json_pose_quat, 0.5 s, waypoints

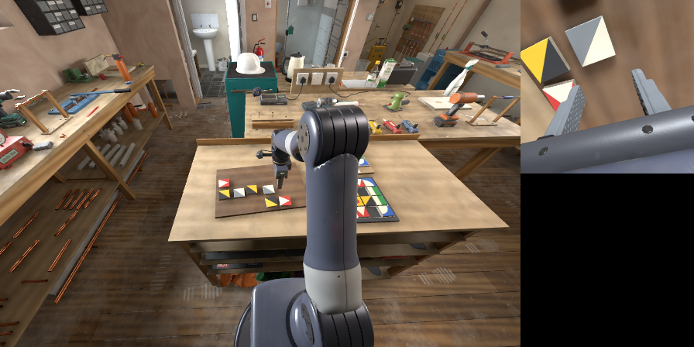R 551 68 71, 1 -1 -100, 100 7 1, 58. Base. Camera 22 153 674, 69 -1 -72, -1 -100 0
{"arm": {"position": [0.551, 0.068, 0.071], "rotation": [0.004, 0.683, 0.730, 0.000], "gripper": 0.058}, "base": [0.000, 0.000, 0.000]}

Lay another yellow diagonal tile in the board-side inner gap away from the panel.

{"arm": {"position": [0.542, 0.182, 0.061], "rotation": [0.000, 0.678, 0.735, 0.004]}}
